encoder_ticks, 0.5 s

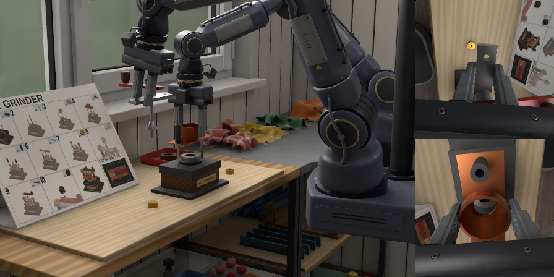R joints -29 51 6 74 -23 69 -36, 501 45 167, 0 -1 -100, -99 16 -1, 58. L joints 0 18 2 84 -21 68 -94, 515 274 284, 20 -3 -98, 97 -17 20, 21. Torso joints 506. Base. Camera -208 1578 520, 39 -90 -22, -92 -40 0
1717,2623,2115,2885,1781,2836,1634,58,2044,2250,2068,3005,1813,2822,980,21,506,0,0,2048

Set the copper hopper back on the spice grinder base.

1728,2654,2107,2916,1771,2773,1643,48,2045,2249,2069,3004,1816,2823,979,0,507,0,0,2048
